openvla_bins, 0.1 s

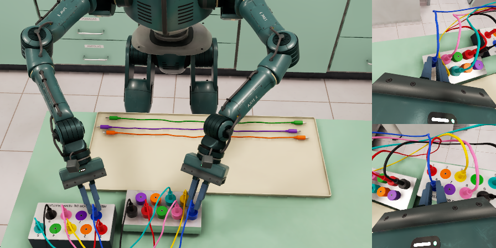R -240 217 1201, 27 95 12, -92 30 -26, 12. L 20 206 1199, -30 94 14, -90 -33 30, 12. Base. Camera 1114, 0 -68 -74

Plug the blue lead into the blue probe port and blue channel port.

128 130 131 129 128 128 0 128 130 131 129 127 127 0 128 128 128
